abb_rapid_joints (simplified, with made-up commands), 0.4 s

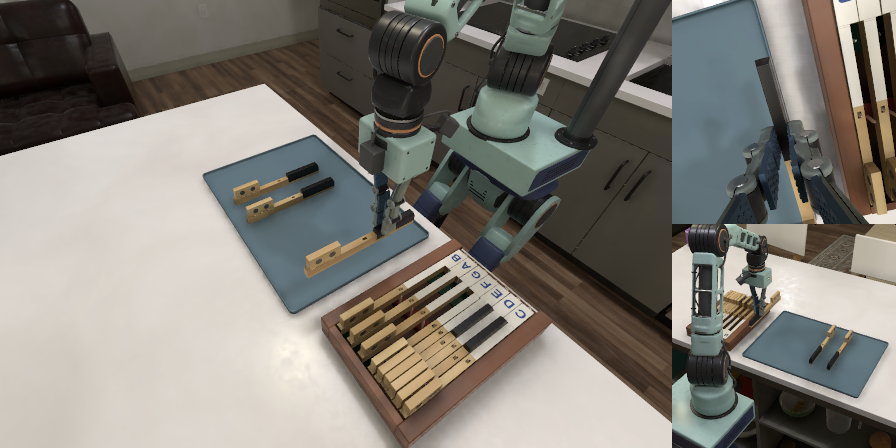R joints -28 22 -14 101 6 58 9, 483 139 135, -1 0 -100, -5 100 0, 10. Torso joints 356. Base. Camera 770 459 562, -35 -60 -72, -86 51 -1
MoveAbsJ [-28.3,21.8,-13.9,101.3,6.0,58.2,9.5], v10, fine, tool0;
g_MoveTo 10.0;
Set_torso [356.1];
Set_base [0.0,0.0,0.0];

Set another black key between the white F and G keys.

MoveAbsJ [-37.5,25.6,-12.8,95.6,6.7,59.8,19.8], v300, fine, tool0;
g_MoveTo 0.0;
Set_base [0.0,-0.1,0.0];
